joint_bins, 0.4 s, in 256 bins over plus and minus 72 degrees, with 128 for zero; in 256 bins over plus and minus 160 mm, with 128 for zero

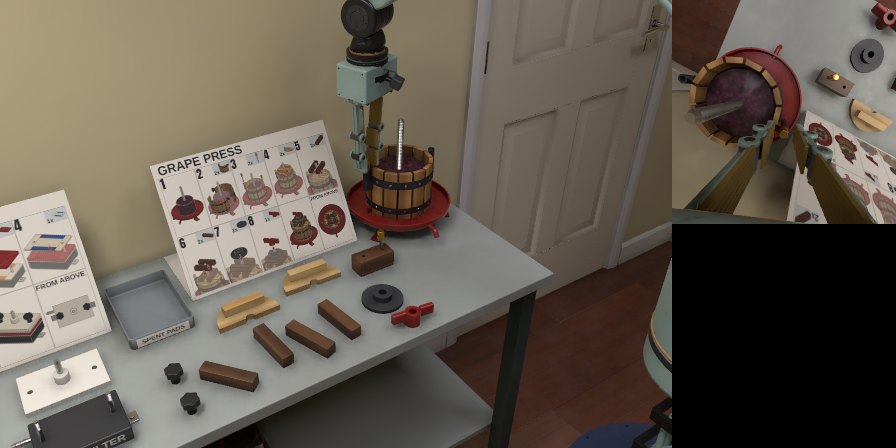R joints -27 44 101 -1 34 8, 738 350 954, 1 -1 -100, -34 94 -1, 33. Torso joints 187. Base. Camera -413 1122 1680, 72 -43 -55, -52 -85 -2

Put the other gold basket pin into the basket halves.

128 125 128 128 131 129 49 128 128 128 128
